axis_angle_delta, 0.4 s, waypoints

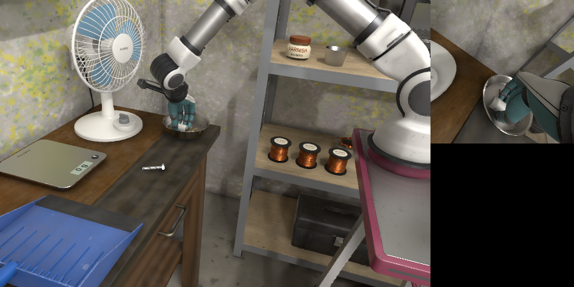R 884 -170 794, 0 0 -100, 0 -100 0, 22, tips 15 28 124, 22 66 125, 4 65 125, -12 64 122. Camera 535 692 1250, 22 -85 -48, -95 -29 7

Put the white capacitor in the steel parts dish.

position: 0.0 0.0 0.1; rotation: 0.33 0.07 0.94 0.8; gripper: 3.1; thumb: 0.0 -0.5 0.0; index: -0.1 0.6 0.0; middle: 0.0 0.6 0.0; ring: 0.0 0.5 0.0
